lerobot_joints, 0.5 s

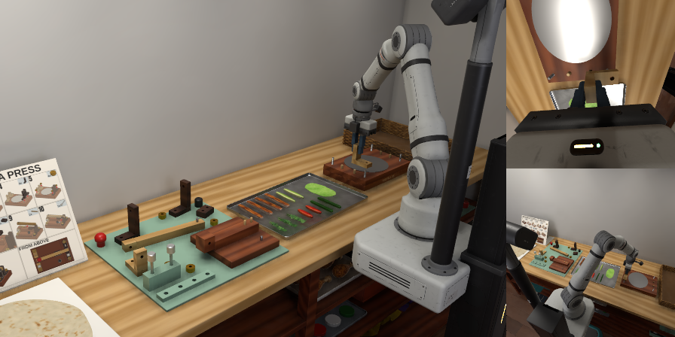R joints 32 31 103 0 46 -122, 509 -281 141, 0 0 -100, -100 0 0, 18. Torso joints 560. Base. Camera -616 1355 890, 66 -64 -40, -69 -73 4
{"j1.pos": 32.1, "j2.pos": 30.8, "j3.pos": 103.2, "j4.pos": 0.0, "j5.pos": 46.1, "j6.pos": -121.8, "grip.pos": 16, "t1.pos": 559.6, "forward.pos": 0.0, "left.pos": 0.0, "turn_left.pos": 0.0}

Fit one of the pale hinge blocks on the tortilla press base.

{"j1.pos": 32.0, "j2.pos": 31.2, "j3.pos": 103.3, "j4.pos": -0.1, "j5.pos": 45.5, "j6.pos": -121.7, "grip.pos": 0, "t1.pos": 559.6, "forward.pos": 0.1, "left.pos": 0.0, "turn_left.pos": 0.0}
